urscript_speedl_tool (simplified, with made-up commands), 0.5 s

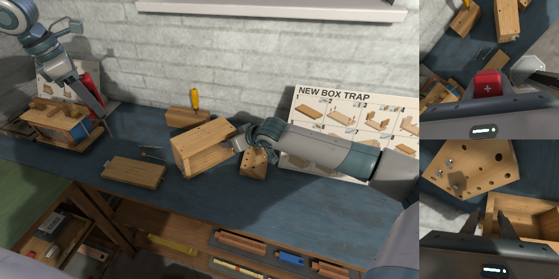R 57 574 564, -38 71 59, -84 0 -54, 51. L -332 341 489, 20 97 12, 54 -1 -84, 42. Base. Camera 636, -3 70 71, 100 4 0

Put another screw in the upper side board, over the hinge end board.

right: speedl(in_tool([0.003, -0.003, -0.118, -0.01, 0.02, 0.02]), a=5)
right: rq_move(154)
left: speedl(in_tool([0.000, 0.000, 0.000, 0.00, 0.00, 0.00]), a=5)
left: rq_move(190)
set_base([0.000, 0.000, 0.000])
